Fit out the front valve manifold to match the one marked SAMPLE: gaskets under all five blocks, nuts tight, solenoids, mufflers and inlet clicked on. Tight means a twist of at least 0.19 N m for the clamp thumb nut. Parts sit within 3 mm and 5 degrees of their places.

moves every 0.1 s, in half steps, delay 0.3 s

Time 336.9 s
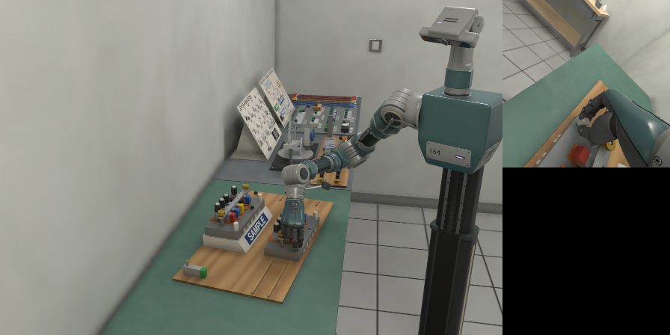C522 R534719629499600502490502401009t515534624i524557626m506559625r490541561l479540555e592673710

Rt500503499r500500501l500500501
hold
hold
R502484500t501504499m500498499l501500500
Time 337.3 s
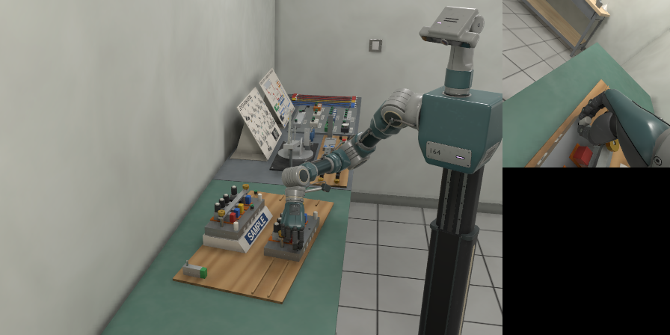C522 R534720630499600502490502401009t515534625i524557626m507559625r490541561l478540555e592673710

R502468498t501505499i500497499m500497499r500500499
R502464498l501500499
R502470498
Rt500504499i499498499
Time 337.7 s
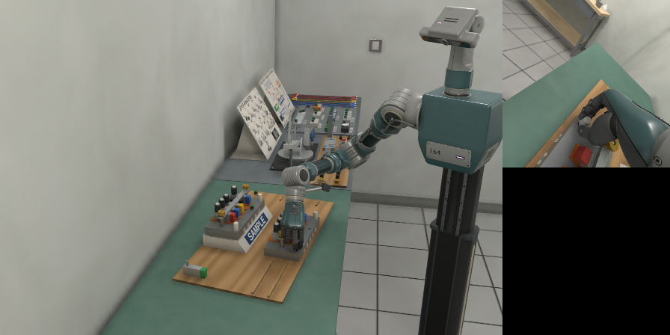C522 R534719630499600502490502401010t515534624i524557626m507559625r490541562l478540556e592673710

R502494498m500498500
hold
hold
R502500500
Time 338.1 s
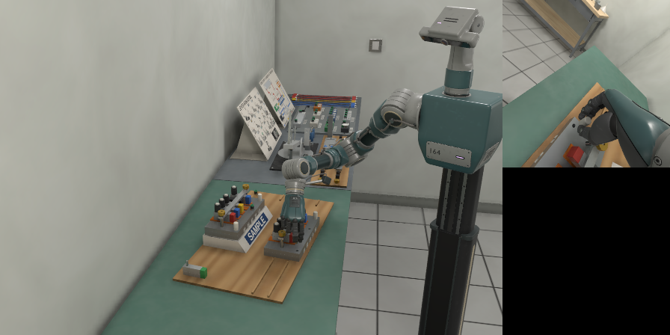C522 R534713629499600502490502401009t515534625i524556625m507559625r490541561l479540555e591671711

Rt500503499r500500501l500500501
Ri500499499
Ri500499500m500499499
Rt500504499m500498499r500500501
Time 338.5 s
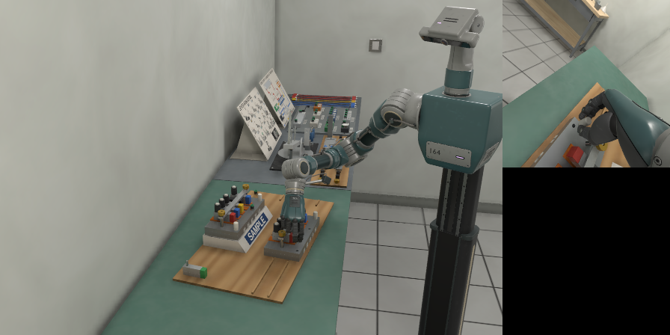C522 R534713630499600502490502401009t515534625i524557625m507559626r490541561l479540555e590671711

Rt500505499i499498500
Ri499497499r500500499
R506504501496500502500l500500499
R508508503492500503500
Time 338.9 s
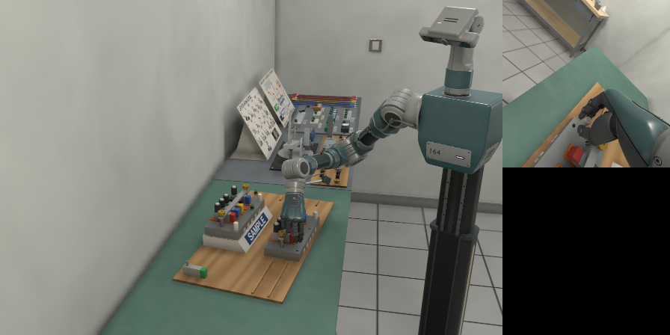C522 R534713630499600502490502401010t515534624i524557626m507559626r490541562l479540556e590671711

R508516503492500503500
R504524500t500503499i500498499
R502522500
R500516500r500500501l501500501
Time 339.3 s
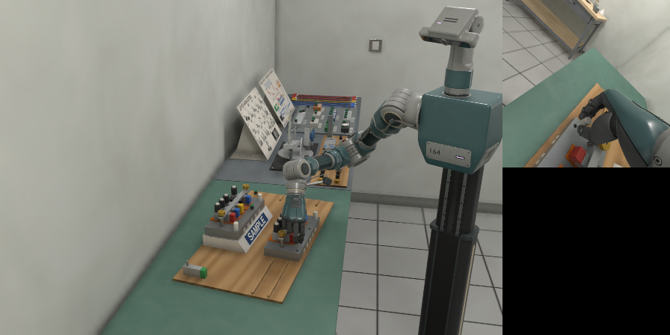C522 R535715630498600498490498401009t515534625i524557625m507559626r490541561l478540555e593672712

R502512498t501505499
R504508498r500501500
R502508498l500500499
R502510500m499497499
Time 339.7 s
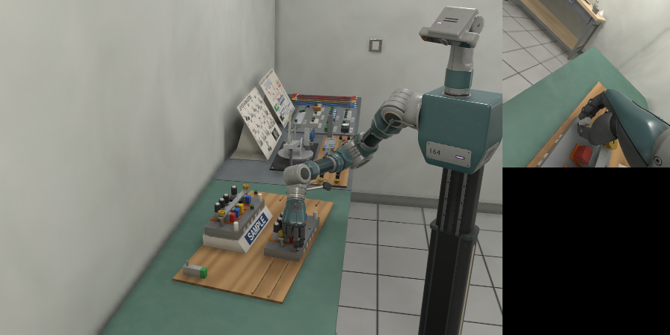C522 R535719630497600497490497401010t515533624i524557625m507559626r490541561l478540555e595673711

Rt500504499
hold
hold
Rt500502500i500499500m500499500
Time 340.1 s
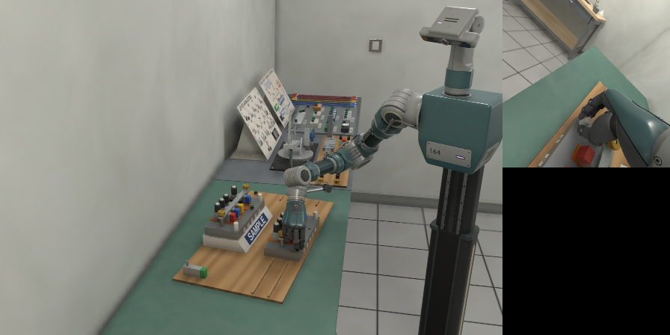C522 R535721630497600497490497401009t516534624i524557625m506559626r490541561l479540555e596674711

Rt501500500i500501500m501500500
Rt500499500m500501500
Rt500498500i500502500m500502500
R502502498t500498500i500502500m500503500
Rt500497500i500503500m500503500
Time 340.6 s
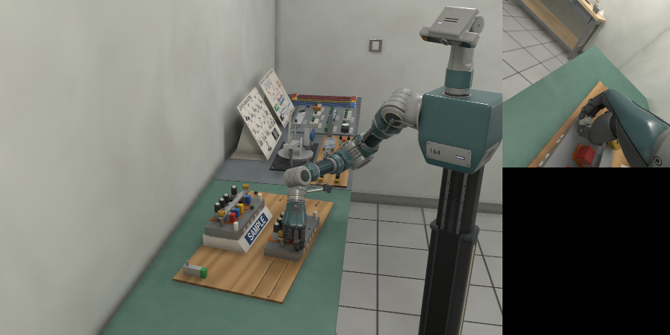C522 R535721630497600497490497401010t516533625i524557625m506559626r490541561l479540555e596674711

Rt500496500i500506500m500505500r500500502l500500502
Rr500499503
Ri500504500l500500503
Rr500499503
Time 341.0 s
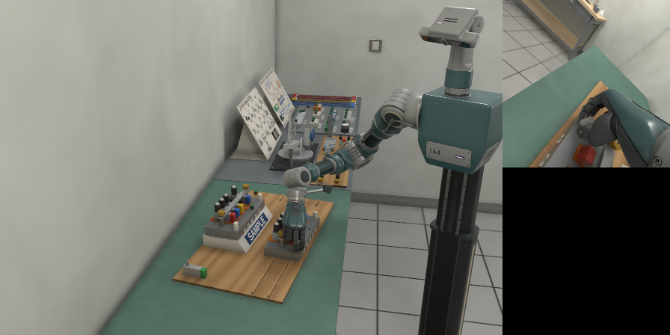C522 R535721630497600497490497401016t516530625i524560625m506562626r490541561l479540555e596674711

R502496500
R502494500l500500501
R500486498502500498500
R498478498
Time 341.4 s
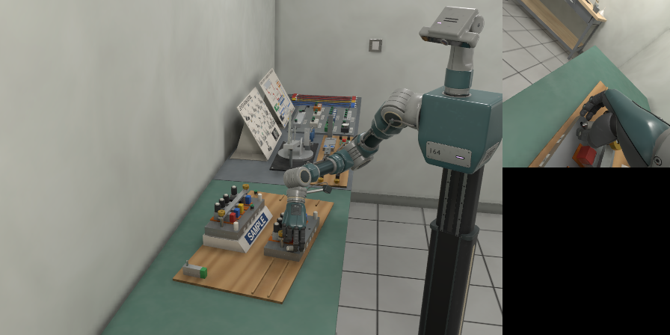C522 R535721630497600497490497401023t515528625i524565625m506566626r490540565l478540558e596674711

R498472498504500498500t500506499i500496500m500494499l501499501
R498470498504500496500
R498476496t499506500i500496500m500494500
Ri500495500m500496500
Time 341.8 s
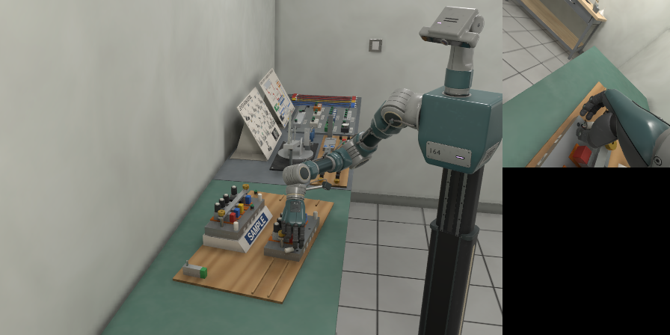C522 R535718630498600498490498401023t515528625i524565625m506566626r490540566l478540559e594673711

R502502500t500503500m500495500
R502506500t500505500i499495500m500495500
R502506500t500505500i499495500m500495500
R502506498t500504500i500495500m500495500
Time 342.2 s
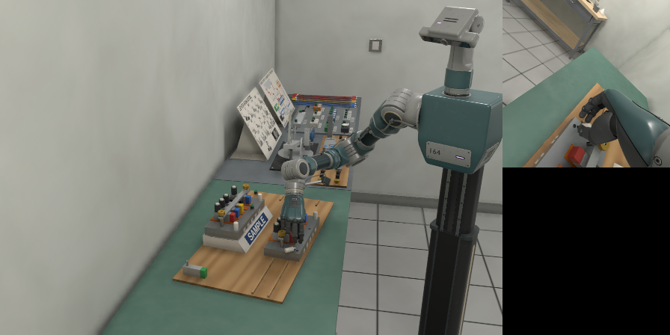C522 R534714630500600500490500400009t515534625i524559625m506558625r490540566l479539560e591672711

R502508498t500505500i500495500
R502512500t500503499i500499499m500499499
R502514500t501510497i499495498m500495498r500500498l500501498
R504514498t502517494i498492497m499492496r500500497l500500497
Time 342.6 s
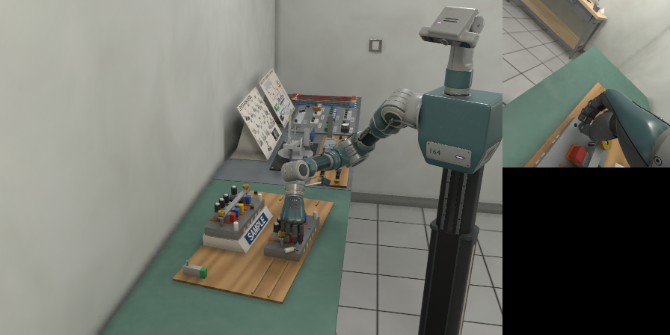C522 R534716630500600500490500400000t515540624i524553625m506552625r490540566l479539560e592672711

R502510498t502516493m499492496l501500497
R502508500t500506498i499497499m500497499r500500497l501501497
Rt500502499i499499499m501499499r500500497l501501498
Rl500500498
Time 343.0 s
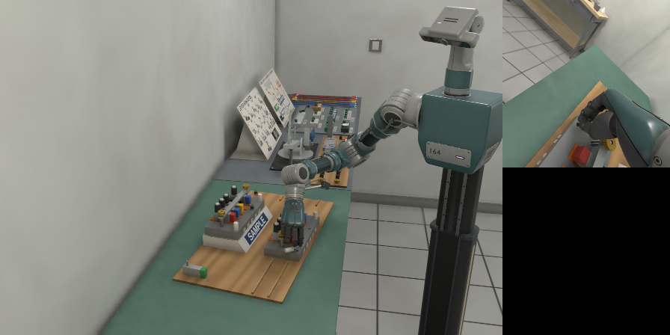C522 R535719630500600500490500400000t515544624i524551625m506550625r491540564l479539557e592673711

R502500498t500502499i500499500m500498499r499501498l499501498
Rl499501499
Rm499498500
R502488500r500501501l501499501
R502466498i499498499e494496503
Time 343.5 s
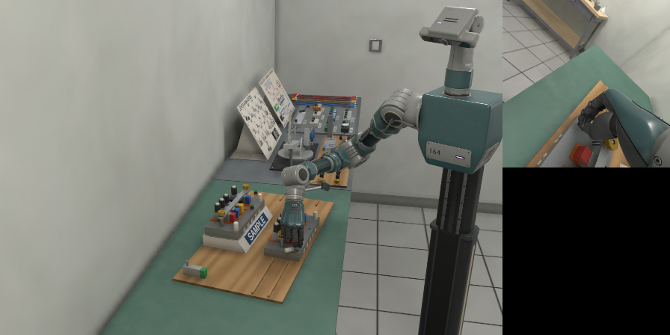C522 R534719630500600500490500400000t515542624i523552625m507551625r490540560l479540554e593673711

R500446498e487490505
R498432500t500504499m500498499e481484508
R490430501t500502499i500501500m500500499e473480507
R478440502t500495500i501507501m501507500r500500502l500500502e466482500
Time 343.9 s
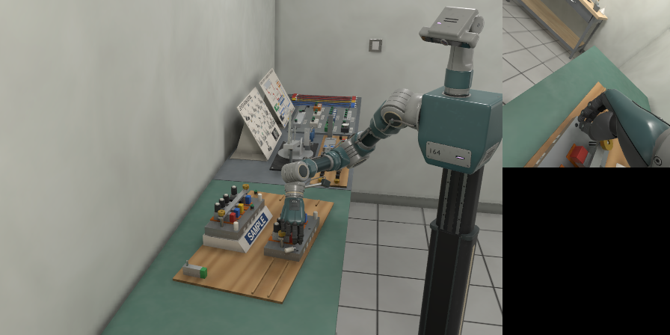C522 R535715630500600500490500400000t515542624i524551625m506550625r490541561l479540555e592672711

R470454501t500487500i501512500m501515500r500500503l500500503
R470470501t500484501i500515500m500516500r500501503l500500503
R480482500m500511500r500500502
R492492501r500500502l500500502
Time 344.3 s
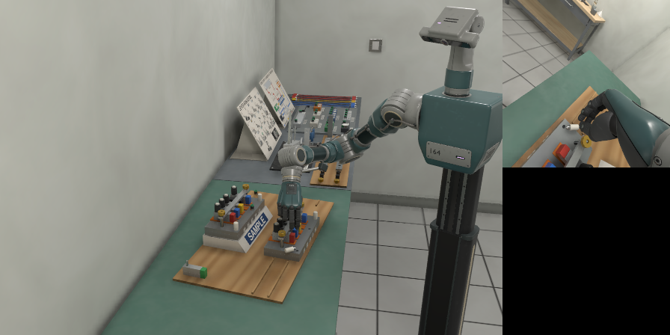C522 R531701630500600500490500400000t515540624i524555626m506554625r490541562l479540556e587669712

Rr500499501
Rr500499501
Rr500499501l501499501
hold
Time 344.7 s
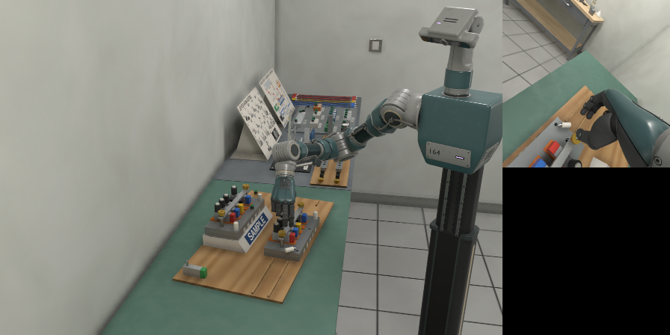C522 R527698630500600500490500400026t515526625i524568625m506567625r490542564l478540558e582667711

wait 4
Rt500499500i500502501m500499500
Rt500491501i499511502m499493496
Rt499478502i496524502m499479477
Rt500469499i496531498m499478461
Rt500472497i493525496m502488461
Rm501497474
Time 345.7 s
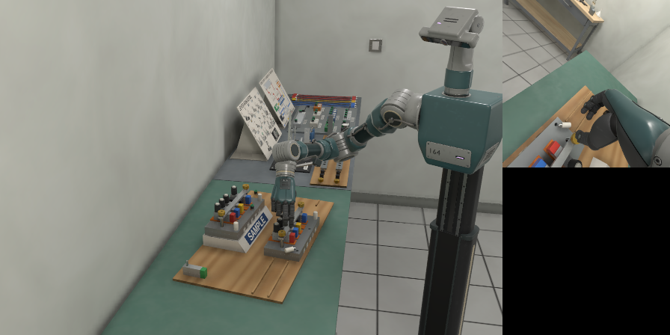C522 R527698630500600500490500400034t515520625i523576627m505563622r490540566l479539560e582667711

hold
Rm500499495
hold
R500500496504498498500t500505501i499490501
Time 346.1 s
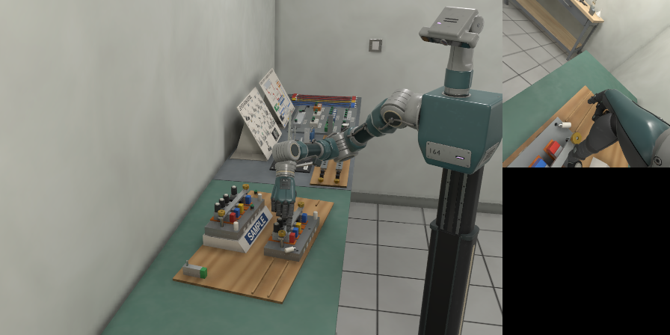C522 R527698630500600500490500400071t515489623i516605624m506544577r490540566l479539560e582667711

R499502490511498495500t500510501i499484501
R496504483519496490500t500513501i500485501
R492506477526494487500t500513500i500487500
R489506473530494485500t500512500i500487500
